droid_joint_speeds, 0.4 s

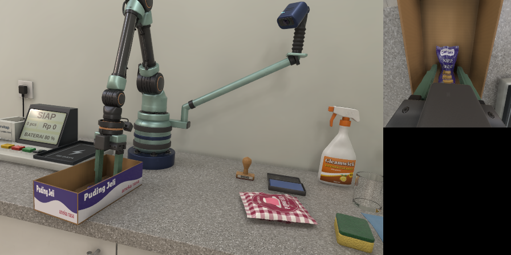R joints 4 18 144 13 8, 278 -17 22, 9 -1 -100, -20 -98 -1, 52. Camera 901 355 326, -96 -22 -19, -24 97 8

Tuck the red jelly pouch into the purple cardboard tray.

[0.00, -0.21, 0.02, 0.18, 0.00, 0.35]
